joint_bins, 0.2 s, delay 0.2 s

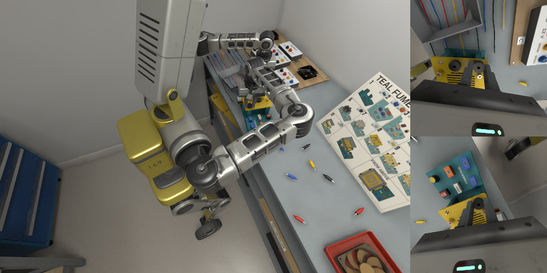R joints 98 4 -96 85 98 -85 22, 413 58 954, 0 0 -100, -85 52 0, 24. L joints 90 28 -86 69 88 -93 -80, 552 167 956, 0 0 -100, 86 -52 0, 24. Torso joints 395. Base. Camera -1 -421 1640, 18 53 -83, 88 -47 -10

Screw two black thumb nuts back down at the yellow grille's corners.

130 128 128 128 130 128 61 90 133 128 122 128 133 130 193 90 125 128 128 128
